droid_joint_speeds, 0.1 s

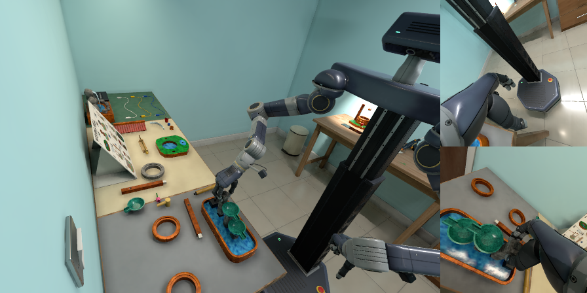R joints 59 57 -105 100 24 -60 58, 502 -192 139, 0 0 -100, 100 0 0, 27, tips 15 25 124, 24 67 126, 6 67 125, -10 41 58, -22 41 52. L joints 66 57 -101 97 91 -100 -111, 294 213 151, -2 0 -100, 85 52 -1, 80, tips 15 1 124, 24 -94 126, 7 -94 126, -10 -40 66, -21 -39 59. Torso joints 691. Base. Camera 904 294 789, -48 -69 -55, -86 49 14

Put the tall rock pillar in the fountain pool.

[0.06, -0.05, -0.04, -0.01, -0.07, 0.10, 0.02, 0.87, 0.000, 0.000, 0.000, 0.000, 0.000, 0.000, 0.000, 0.000, 0.000, 0.000, 0.000, 0.000, 0.000, 0.000, 0.000, 0.00, 0.00, 0.00, 0.00, 0.00, 0.00, 0.00, 0.17, 0.000, 0.000, 0.000, 0.000, 0.000, 0.000, 0.000, 0.000, 0.000, 0.000, 0.000, 0.000, 0.000, 0.000, 0.000, 0.000, 0.000, 0.000, 0.00]
